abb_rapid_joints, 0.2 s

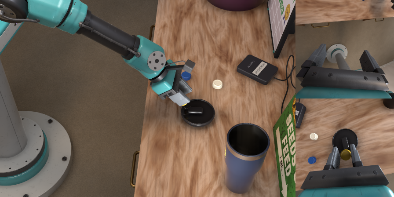R joints -1 57 75 116 -14 47, 818 -142 845, 66 6 -75, 9 -100 0, 31. L joints -9 16 123 -9 26 -169, 529 215 1023, 28 -31 -91, -9 -95 29, 94. Camera 989 -1033 1837, -20 64 -74, 96 28 -2
T_ROB_R: MoveAbsJ [-1.2,56.8,74.9,116.4,-14.3,46.5], vmax, fine, tool0;
T_ROB_R: g_MoveTo 30.9;
T_ROB_L: MoveAbsJ [-9.3,15.7,122.9,-9.3,25.6,-168.6], vmax, fine, tool0;
T_ROB_L: g_MoveTo 94.0;

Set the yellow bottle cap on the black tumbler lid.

T_ROB_R: MoveAbsJ [-1.0,57.6,73.4,119.0,-14.5,43.8], vmax, fine, tool0;
T_ROB_R: g_MoveTo 28.0;
